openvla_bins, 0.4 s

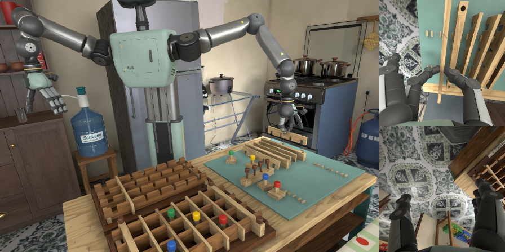R -576 -64 914, 6 95 32, 97 2 -24, 126, tips 0 -75 145, 23 74 147, 0 74 147, -23 74 147. L 493 24 1165, 12 93 35, -85 28 -45, 2, tips 0 11 144, 23 -86 141, 0 -9 146, -23 -89 140. Base. Camera 542, -6 -95 -32

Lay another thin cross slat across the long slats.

128 128 128 128 128 128 255 128 128 128 128 128 128 128 128 128 128 128 128 66 123 96 130 128 127 0 128 128 128 128 130 129 128 128 128 128 132 130 128 128 128
